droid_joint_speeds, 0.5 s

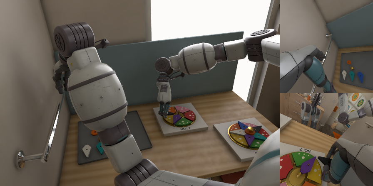R joints 84 56 -95 80 125 -78 -106, 616 -341 80, -1 4 -100, -50 86 4, 16, tips 24 32 133, 26 82 135, 9 54 87. L joints 54 -10 -6 106 -10 -115 3, 723 70 361, 0 0 -100, -100 0 0, 119, tips 21 14 152, 30 -130 154, 6 -130 154. Torso joints 562. Base. Camera 104 377 723, 60 -63 -50, -74 -67 -5

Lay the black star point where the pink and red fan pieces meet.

[0.10, 0.04, -0.18, -0.15, -0.30, -0.59, -1.06, 0.88, 0.000, 0.000, 0.000, 0.000, 0.000, 0.000, 0.000, 0.000, 0.000, 0.00, 0.00, 0.00, 0.00, 0.00, 0.00, 0.00, 0.00, 0.000, 0.000, 0.000, 0.000, 0.000, 0.000, 0.000, 0.000, 0.000, 0.001, 0.000, 0.000, 0.000]
